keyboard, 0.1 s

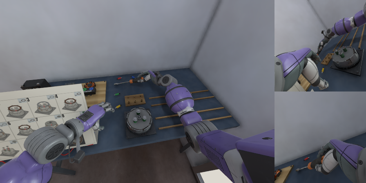R 15 460 539, -85 51 11, 13 0 99, 23, tips 15 29 123, 23 64 124, 6 70 125, -10 42 56. L -140 426 223, 18 92 34, -44 39 -81, 70, tips 15 -4 125, 21 -89 125, 4 -89 125, -12 -90 122. Base. Camera 539, 0 74 68, 100 0 0

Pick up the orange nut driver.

R> a4 r16 l4 x15 thumb 1 2 -1 index 0 -2 0 middle 0 -2 -1
